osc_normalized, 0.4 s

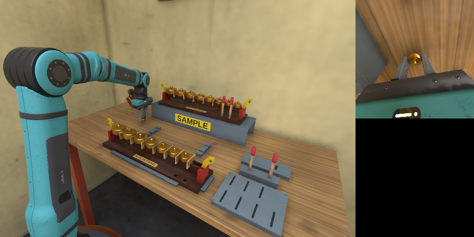R 534 427 31, 0 0 -100, -91 -41 0, 34. Base. Camera 180 -533 479, 48 78 -41, 85 -52 1

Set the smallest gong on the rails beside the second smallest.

[-0.014, -0.523, 0.222, 0.000, 0.000, 0.000, 0.97, 0.000, 0.000, 0.000]
